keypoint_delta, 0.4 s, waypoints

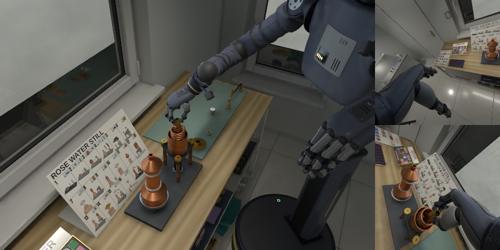R -26 770 891, -3 100 0, -98 -3 -20, 11, tips 14 31 124, 24 57 125, 6 57 125, -10 43 56, -22 42 51. L 280 439 410, 0 100 0, 94 0 33, 96, tips 15 12 123, 21 -106 124, 4 -106 125, -13 -107 122, -28 -104 102. Base. Camera 1077, 1 66 75, 100 -2 0

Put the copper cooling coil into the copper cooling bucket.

R501509500489500497510501502t502512497i498493497m500496498r500499500l500500500 L500500500 B500500500
